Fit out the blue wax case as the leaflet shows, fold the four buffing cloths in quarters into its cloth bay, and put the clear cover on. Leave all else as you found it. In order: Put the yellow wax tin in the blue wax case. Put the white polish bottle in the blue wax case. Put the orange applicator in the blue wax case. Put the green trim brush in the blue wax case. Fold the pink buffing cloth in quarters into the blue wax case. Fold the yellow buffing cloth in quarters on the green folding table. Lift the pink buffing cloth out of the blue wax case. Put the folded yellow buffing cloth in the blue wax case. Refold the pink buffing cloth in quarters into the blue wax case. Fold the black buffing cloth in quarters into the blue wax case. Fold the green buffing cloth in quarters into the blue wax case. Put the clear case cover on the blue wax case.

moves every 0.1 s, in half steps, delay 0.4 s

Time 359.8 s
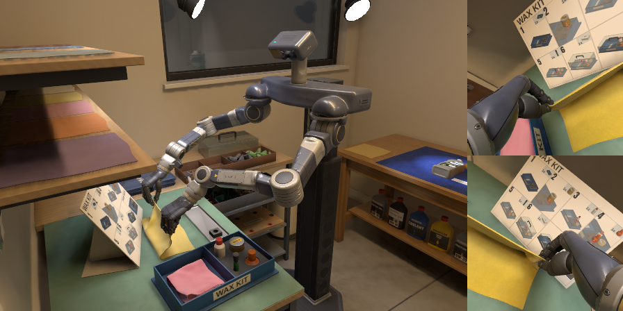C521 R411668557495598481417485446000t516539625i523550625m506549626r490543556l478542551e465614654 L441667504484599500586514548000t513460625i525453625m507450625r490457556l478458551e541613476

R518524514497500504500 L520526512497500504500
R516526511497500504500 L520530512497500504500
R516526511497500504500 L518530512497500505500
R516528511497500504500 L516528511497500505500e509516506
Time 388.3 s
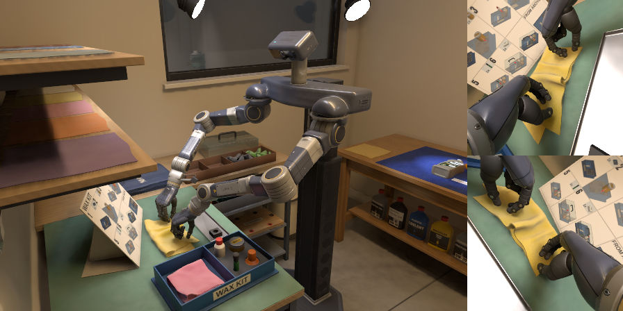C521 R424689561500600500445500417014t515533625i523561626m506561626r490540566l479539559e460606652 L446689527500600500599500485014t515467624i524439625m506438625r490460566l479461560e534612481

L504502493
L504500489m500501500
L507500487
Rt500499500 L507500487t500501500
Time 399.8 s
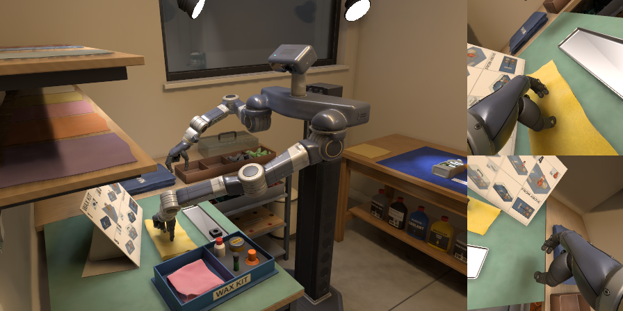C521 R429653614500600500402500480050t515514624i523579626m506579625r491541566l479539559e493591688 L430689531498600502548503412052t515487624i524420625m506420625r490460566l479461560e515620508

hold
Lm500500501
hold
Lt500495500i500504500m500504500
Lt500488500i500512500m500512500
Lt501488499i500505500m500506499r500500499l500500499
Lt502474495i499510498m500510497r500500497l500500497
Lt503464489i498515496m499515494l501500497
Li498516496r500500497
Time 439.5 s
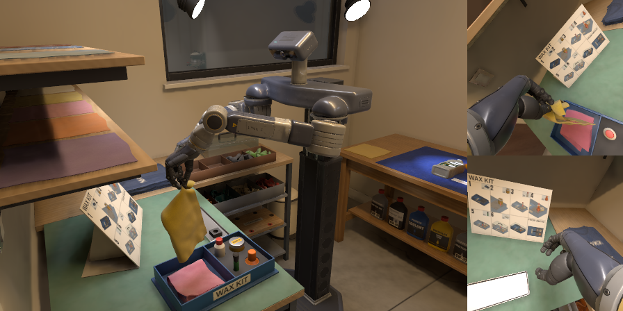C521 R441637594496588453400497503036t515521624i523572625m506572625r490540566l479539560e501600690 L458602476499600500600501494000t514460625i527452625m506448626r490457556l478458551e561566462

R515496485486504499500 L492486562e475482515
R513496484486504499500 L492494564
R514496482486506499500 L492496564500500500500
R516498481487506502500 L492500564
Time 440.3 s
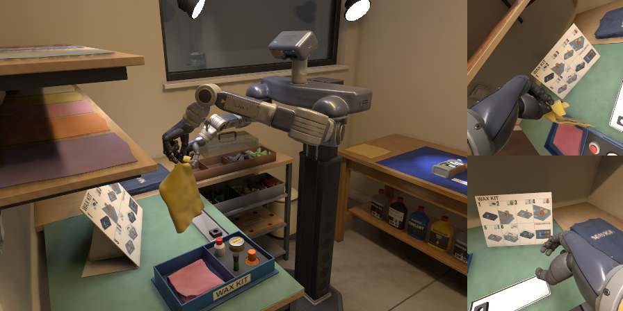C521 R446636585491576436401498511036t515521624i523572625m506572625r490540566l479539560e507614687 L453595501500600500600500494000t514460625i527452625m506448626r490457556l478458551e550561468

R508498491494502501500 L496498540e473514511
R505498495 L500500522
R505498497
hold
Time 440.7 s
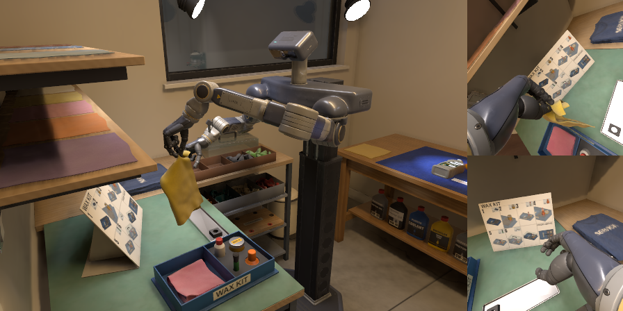C521 R448636583490571431401500514036t515521624i523572625m506572625r490540566l479539560e509620684 L451595514500600500600500494000t514460625i527452625m506448626r490457556l478458551e544560472

hold
hold
hold
hold
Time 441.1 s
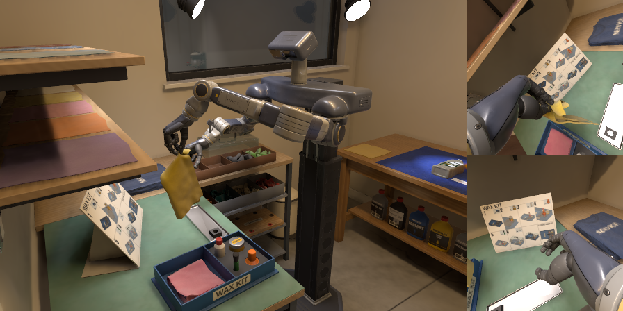C521 R448636582489571430401500515036t515521624i523572625m506572625r490540566l479539560e509621684 L450595516500600500600500494000t514460625i527452625m506448626r490457556l478458551e542561473

hold
hold
hold
hold
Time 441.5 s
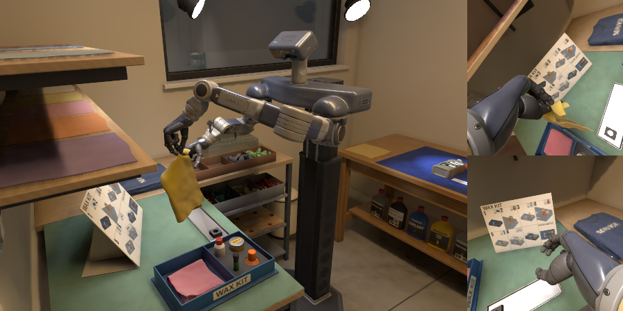C521 R448636582489571430401500515036t515521624i523572625m506572625r490540566l479539560e509621684 L450595516500600500600500493000t514460625i527452625m506448626r490457556l478458551e542561473

hold
hold
hold
hold
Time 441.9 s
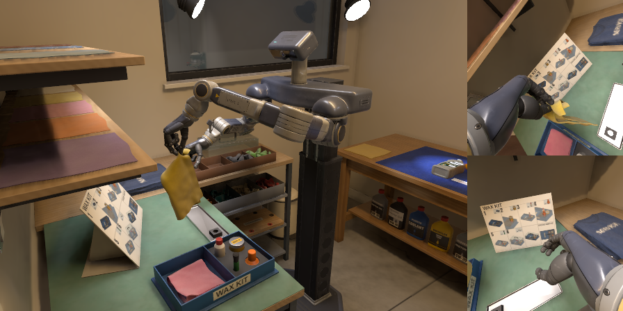C521 R448636582489571430401500515036t515521624i523572625m506572625r490540566l479539560e510621684 L450595516500600500600500493000t514460625i527452625m506448626r490457556l478458551e542561473

hold
hold
hold
hold
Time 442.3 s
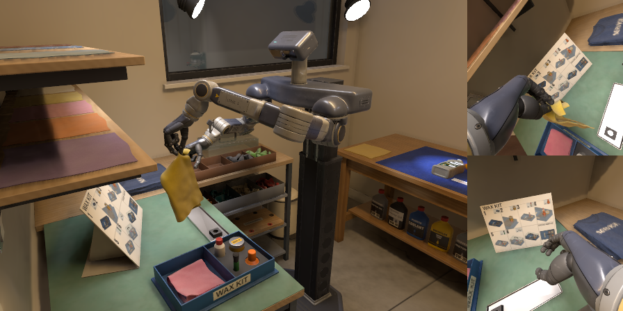C521 R448636582489571430401500515036t515521624i523572625m506572625r490540566l479539560e510621684 L450595516500600500600500493000t514460625i527452625m506448626r490457556l478458551e542561473

hold
hold
hold
hold
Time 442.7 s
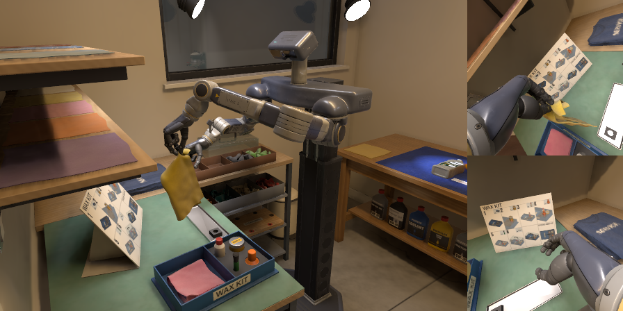C521 R448636582489571430401500515036t515521624i523572625m506572625r490540566l479539560e510621684 L450595516500600500600500493000t514460625i527452625m506448626r490457556l478458551e542561473

hold
hold
hold
hold
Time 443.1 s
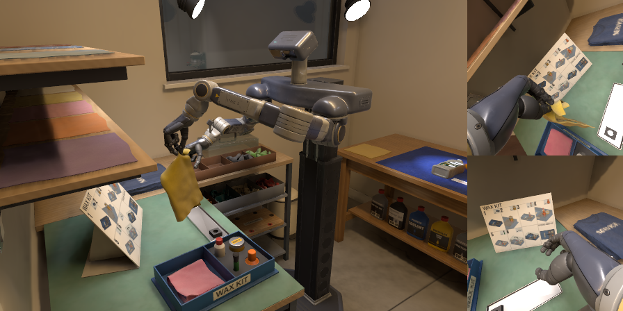C521 R448636582489571430401500515036t515521624i523572625m506572625r490540566l479539560e510621684 L450595516500600500600500493000t514460625i527452625m506448626r490457556l478458551e542561473

hold
hold
hold
hold
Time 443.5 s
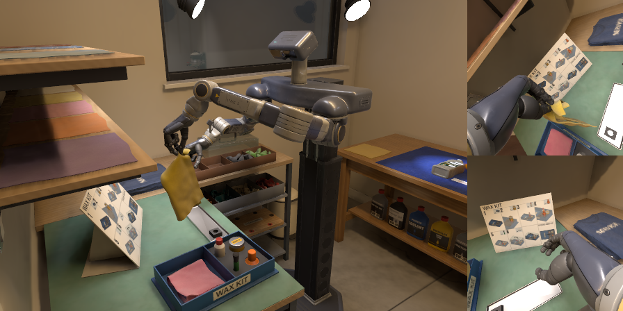C521 R448636582489571430401500515036t515521624i523572625m506572625r490540566l479539560e509621684 L450595516500600500600500493000t514460625i527452625m506448626r490457556l478458551e542561473

hold
hold
hold
hold
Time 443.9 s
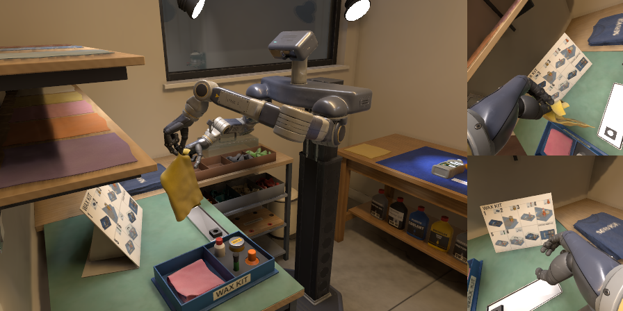C521 R448636582489571430401500515036t515521624i523572625m506572625r490540566l479539560e510621684 L450595516500600500600500493000t514460625i527452625m506448626r490457556l478458551e542561473

hold
hold
hold
R505500493496500501500t500502500i500498500m500498500 L504498499500494500500
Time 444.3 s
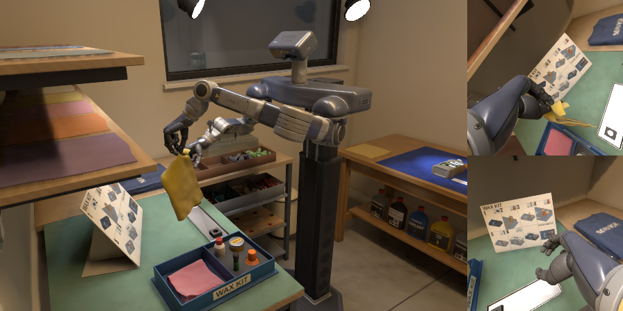C521 R448636582489571430401500515036t515521624i523572625m506572625r490540566l479539560e510621684 L450595516500600500600500493000t514460625i527452625m506448626r490457556l478458551e542561473

R507502487494500501500t500503500i500499500m500499500 L504498499500488500500
R507502483494498501500t501510498i500496499m500496499r500500498l500500498 L504498501500484500500
R506502481492498500500t500502500i500499500m500499500r501500500l501500500e498512491 L502500500500480500500e491500506
R507502477489498502500t500508498i500495499m500496499r500500498l501500499e495506495 L502500500500476500500e487508506
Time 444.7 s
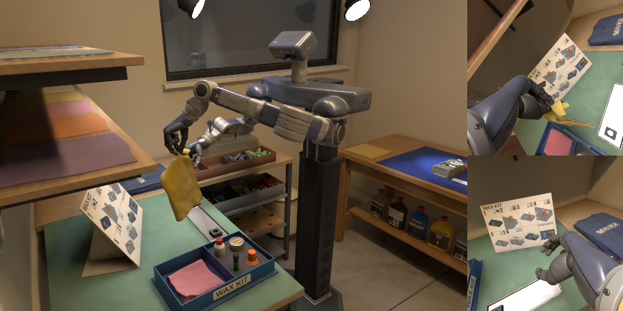C521 R448636581489570430401500515035t515522624i523572625m506572625r490540566l479539560e510622684 L450595515500600500600500495000t514460625i527452625m506448626r490457556l478458551e542561473

R507502473487498502500t500499500i500501500m500500501r500500501l500500501e490502498 L502498500500476500500
R509504473487498502500t500506499i500497499m500497499r500500499l500500499e486500497 L504498499500478500500
R509504473487498502500t500495502i500502501m500501501r500500501l500500501e486500497 L504498499500478500500e488502510
R510502471487498502500e487502495 L504498501498476500500e482512509
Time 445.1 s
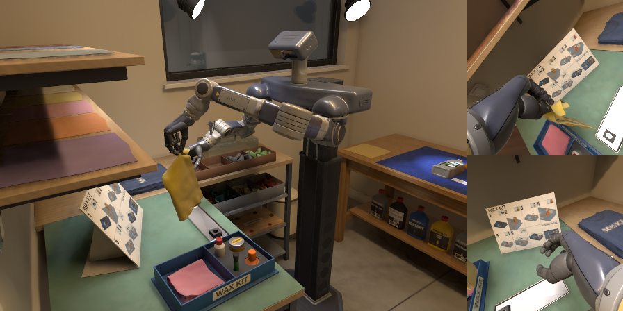C521 R449636577490566425401500514026t515528623i523569625m506569625r490540565l479539559e510624682 L450595516500600500600500510000t514460625i527452625m506448626r490457556l478458551e541560474

R510502471487498502500e487504493 L502498500498476500500
R509504473489498502500e487506491 L502500500500478500500
R509504473489496502500e487508491 L502498498500478500500
R510504471487496502500e488512489 L504498501500478500500e484506511
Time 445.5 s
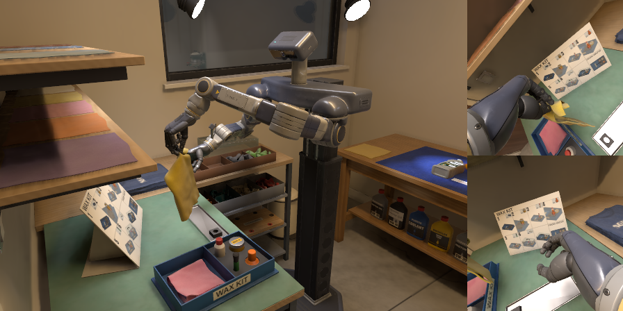C521 R450637571490558419401500512027t515527624i524569625m506569625r490540566l479539559e507624681 L451595515500600500596500527000t514460625i527452625m506448626r490457556l478458551e538560476

R510504471487498502500e488514487 L504498501500476500500e479516512
R508504471487498502500e489514486 L502500498500476500500
R508504469487498502500e491516484 L502500498500478500500
R510504469487498502500e500524480 L504498501500478500500
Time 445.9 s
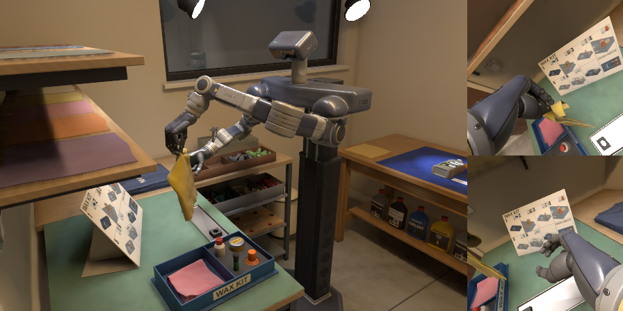C521 R452638564492550414400500509029t515525625i523569625m506569625r490540566l479539560e505626680 L450595516500600500589500545000t514459625i527452625m506448626r490457556l478458551e535560479

R510504471487498502500e502526480 L504498501498476500500
R509502477489498502500e499520485 L504498501498476500500
R507502483492498500500e496514489 L504498501500478500500
R505500485492498500500e502514488 L502498500500484500500
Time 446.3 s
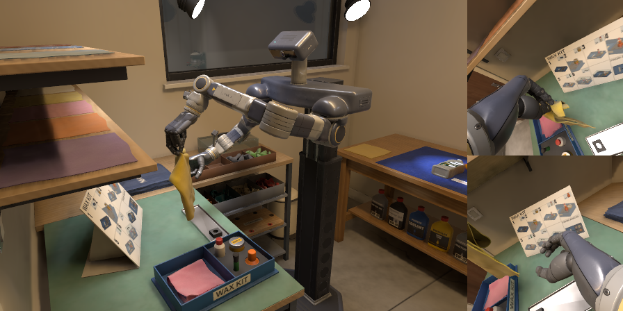C521 R453639557493542410400500508029t515525625i523569625m506569625r490540566l479539560e504630676 L450595515500600501581500558000t513459625i527452625m506448626r490457556l478458551e532560481

R505500487 L502498498500488500500
R505502493498500500500
R505500497
hold
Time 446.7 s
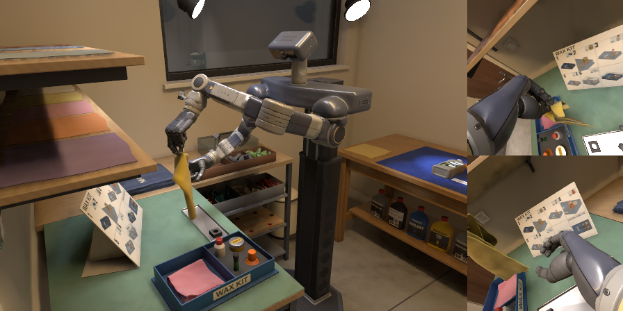C521 R454639553494535407400500506029t515525625i523569625m506569625r490540566l479539560e504634673 L450595516500600500571500570000t513459625i527452625m506448626r490457556l478458551e530558485

hold
hold
hold
hold
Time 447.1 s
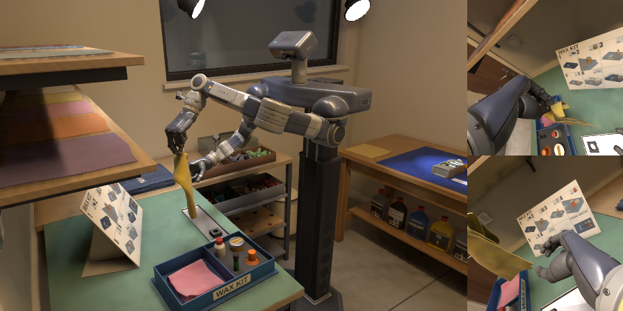C521 R455639552494535406400500506029t515525625i523569625m506569625r490540566l479539560e505635672 L450595515500600500569500572000t513459625i527452625m506448626r490457556l478458551e529558486

hold
hold
hold
hold
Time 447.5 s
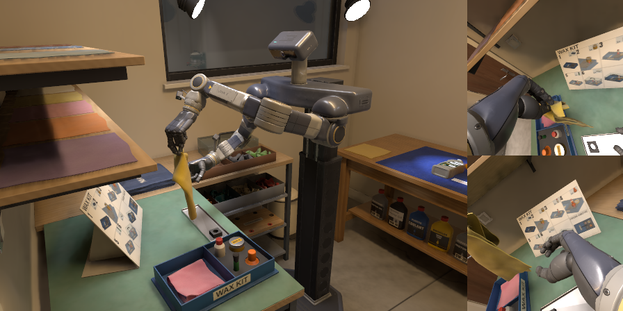C521 R454639552494535406400500506029t515525625i523569625m506569625r490540566l479539560e505635672 L450595515500600500569500572000t513459625i527452625m506448626r490457556l478458551e529558486

hold
hold
hold
hold
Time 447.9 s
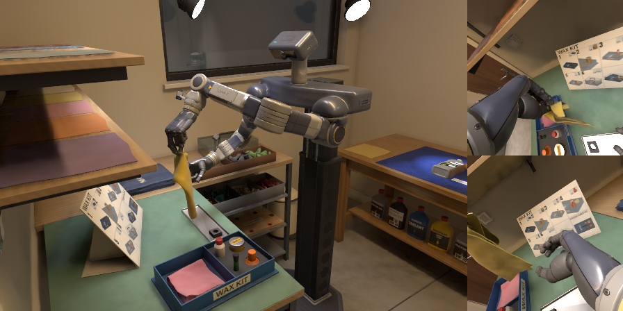C521 R454639552494535406400500506029t515525625i523569625m506569625r490540566l479539560e505635672 L450595515500600500569500572000t513459625i527452625m506448626r490457556l478458551e529558486

hold
hold
hold
hold
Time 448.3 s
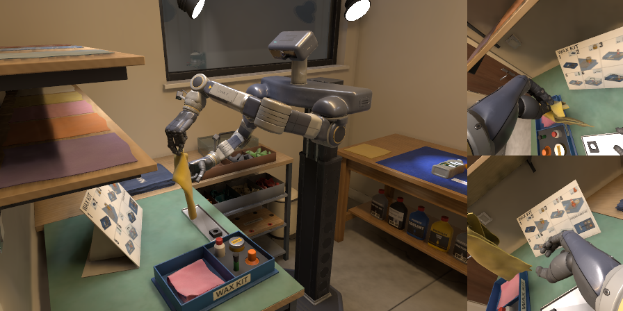C521 R454639552494535406400500506029t515525625i523569625m506569625r490540566l479539560e505635672 L450595515500600500569500572000t513459625i527452625m506448626r490457556l478458551e529558486

hold
hold
hold
hold
hold
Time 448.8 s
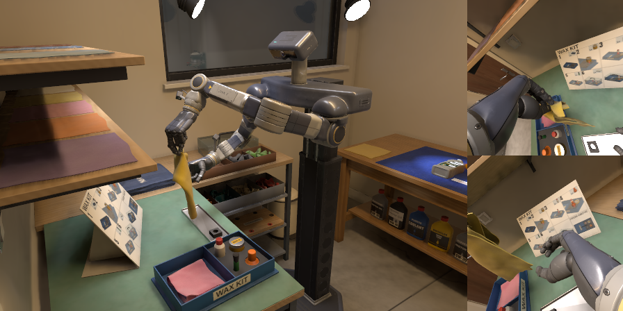C521 R454639552494535406400500506029t515525625i523569625m506569625r490540566l479539560e505635672 L450595515500600500569500572000t513459625i527452625m506448626r490457556l478458551e529558486

hold
hold
R502500492500496500500
R499502485498490500500
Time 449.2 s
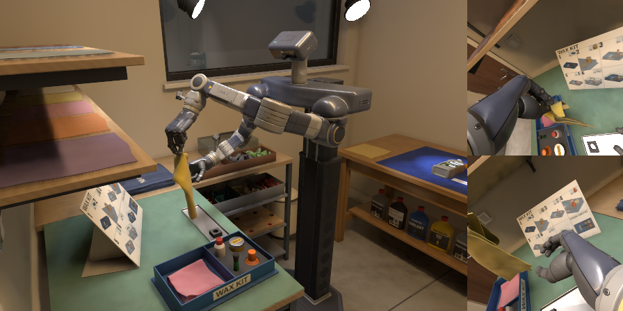C521 R454639552494535406400500506029t515525625i523569625m506569625r490540566l479539560e505635672 L450595515500600500569500572000t513459625i527452625m506448626r490457556l478458551e529558486

R496504477498484500500
R495504473498482500500
R494502470498482500500
R496502471498482500500
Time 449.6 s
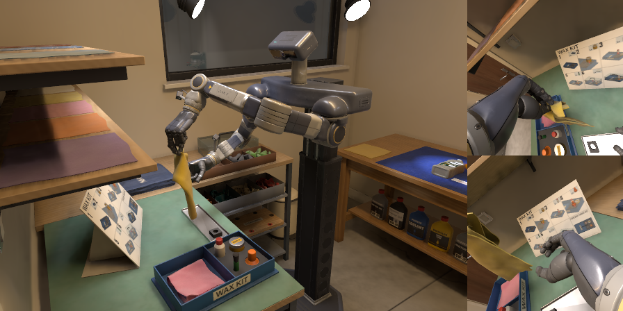C521 R454639550498534406400501503029t515525625i523569625m506569625r490540566l479539560e502634672 L450595515500600500569500572000t513459625i527452625m506448626r490457556l478458551e529558486

R498502471496482499500
R498504469496484499500
R502506470498490500500
R506506471500496500500
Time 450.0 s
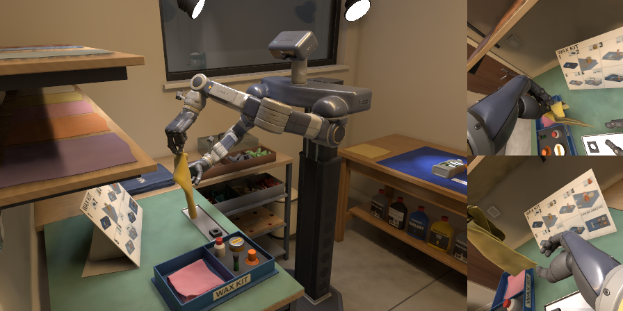C521 R453640545509533406400501491029t515525625i523569625m506569625r490540566l479539560e491629671 L450595515500600500569500572000t513459625i527452625m506448626r490457556l478458551e529558486

R508508471
R508508471
R507508477
R507504485
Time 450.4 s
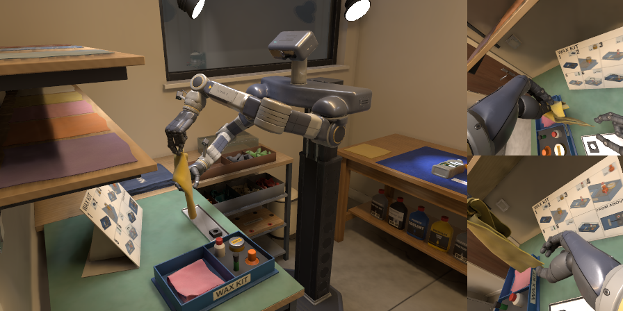C521 R453642538519531407402502481029t515525625i523569625m506569625r490540566l479539560e485628666 L450595515500600500569500572000t513459625i527452625m506448626r490457556l478458551e529558486

R505500493
R502500498
hold
hold
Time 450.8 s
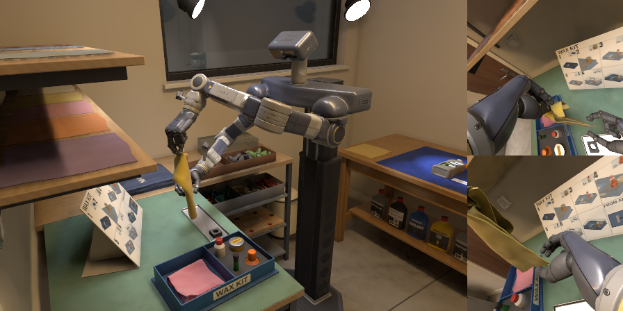C521 R454644533519531407402502481029t515525625i523569625m506569625r490540566l479539560e484632662 L450595515500600500569500572000t513459625i527452625m506448626r490457556l478458551e529558486

hold
hold
hold
hold
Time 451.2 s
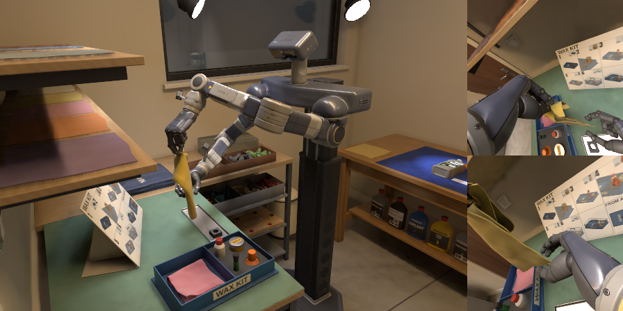C521 R454644532519531407402502481029t515525625i523569625m506569625r490540566l479539560e484632661 L450595515500600500569500572000t513459625i527452625m506448626r490457556l478458551e529558486

hold
hold
hold
hold
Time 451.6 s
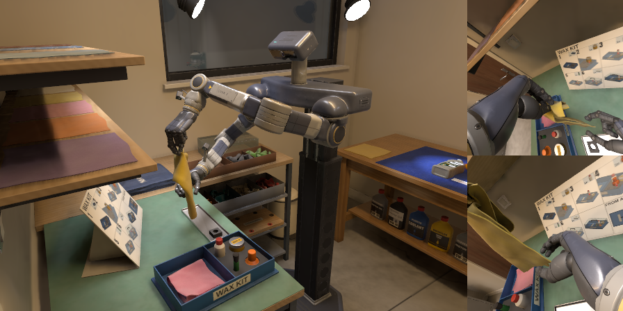C521 R454644532519531407402502481029t515525625i523569625m506569625r490540566l479539560e484632661 L450595515500600500569500572000t513459625i527452625m506448626r490457556l478458551e529558486

Rt500506500i500495500m500496500
Rt500507500m500495500
Ri500494500m500495500
Rt500506500i500494500m500495500
Rt500505500i500494500m500495500
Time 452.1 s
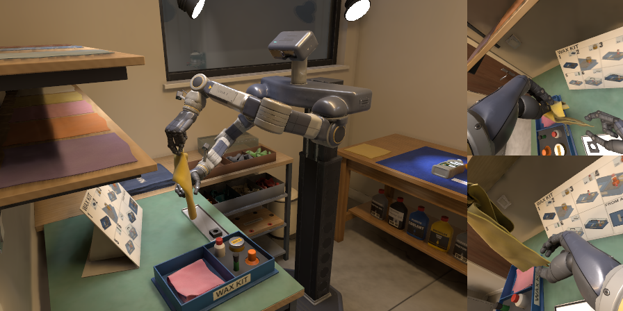C521 R454644532519531407402502481029t515525625i523569625m506569625r490540566l479539560e484632661 L450595515500600500569500572000t513459625i527452625m506448626r490457556l478458551e529558486

Rt499505500i500494500m500495500
Rt499505500i500494500m500495500
Rt500505500i500494500m500495500
Rt500506500i500494500m500495500
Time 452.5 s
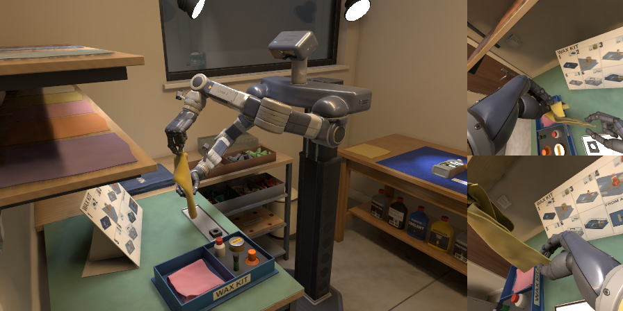C521 R454644532519531407402502481014t516533625i524562626m506562625r490540566l479539560e484632661 L450595515500600500569500572000t513459625i527452625m506448626r490457556l478458551e529558486

Rt500507500i500494500m500494500
Rt500507499i500493498m500494499
Rt500508499m500493499
Rt500504498i499496499m500492499
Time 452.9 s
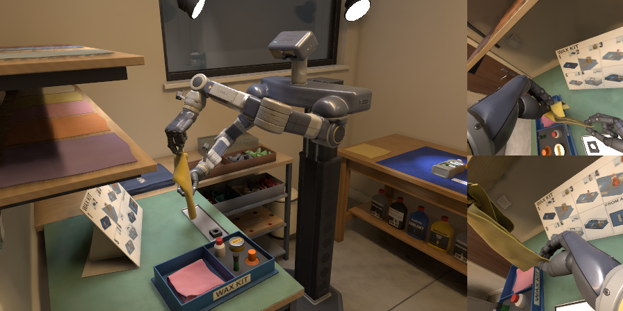C521 R454644532519531407402502481001t515539625i524555626m506556626r490540566l479539560e484632661 L450595515500600500569500572000t513459625i527452625m506448626r490457556l478458551e529558486

Rt501517495i498492497m499492496r500500499l500500499
Rt503528490i496489495m498488493r500500497l500500497
Rt504537486i495486494m498485491l501500497
Rr500500497
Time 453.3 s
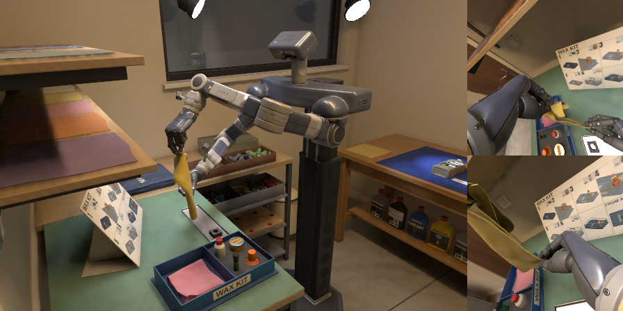C521 R454644532519531407402502481000t514538627i525549625m507552627r490540566l479539560e484632661 L450595515500600500569500572000t513459625i527452625m506448626r490457556l478458551e529558486

Rt504534486r500500497l501501498
Ri497485493l501500498
Rr500500497l500500498
Rr500500497l500500498
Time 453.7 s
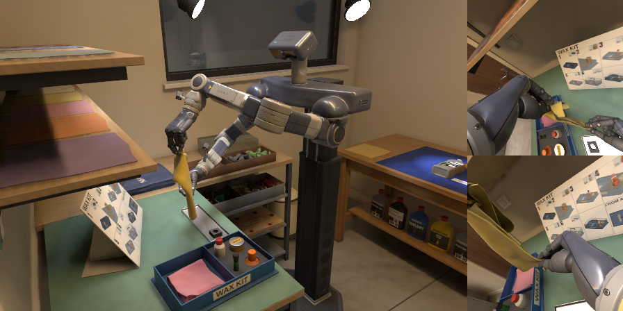C521 R454644532519531407402502481000t513540626i522549625m505551626r490540563l479539557e484632661 L450595515500600500569500572000t513459625i527452625m506448626r490457556l478458551e529558486

Rl500500498
Ri494485493r500501497l500501498
Rl500501498
hold
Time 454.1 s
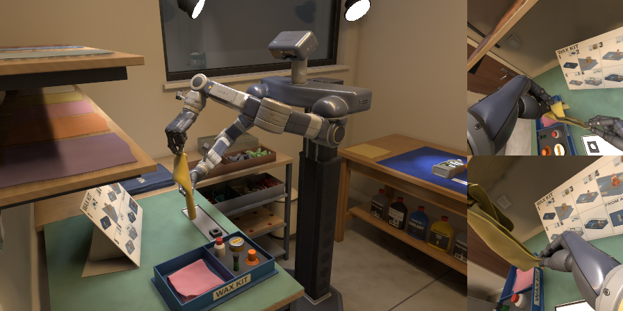C521 R454644532519531407402502481000t515542626i525550626m505550626r490540560l479540555e484632661 L450595515500600500569500572000t513459625i527452625m506448626r490457556l478458551e529558486

Rr500501499l500501499
Ri498483493
Rr499502499
hold
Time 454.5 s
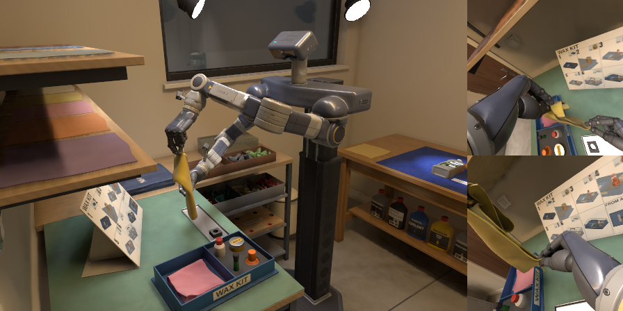C521 R454644532519531407402502481000t514543626i521551626m505550626r490541557l478541552e484632661 L450595515500600500569500572000t513459625i527452625m506448626r490457556l478458551e529558486

Ri494485493
Ri493486494
hold
hold
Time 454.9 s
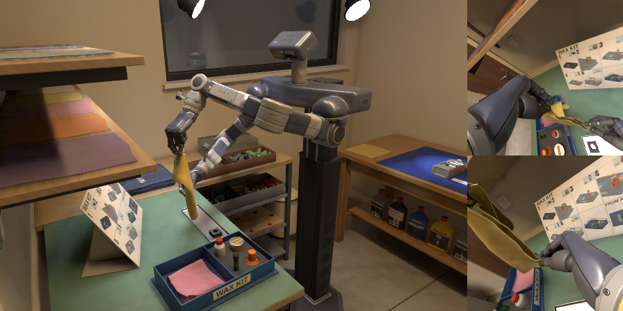C521 R454644532519531407402502481000t515542626i526549625m505550626r490543556l478541551e484632661 L450595515500600500569500572000t513459625i527452625m506448626r490457556l478458551e529558486

hold
hold
hold
hold
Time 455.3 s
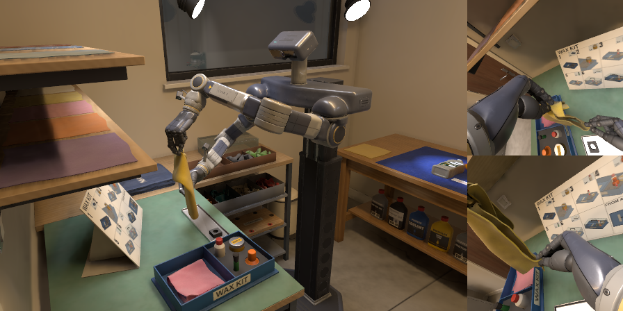C521 R454644532519531407402502481000t515542626i527548625m505550626r490543556l478541551e484632661 L450595515500600500569500572000t513459625i527452625m506448626r490457556l478458551e529558486

Re511512496
Re526528491
Re533534488
Re535534487
Re538534483
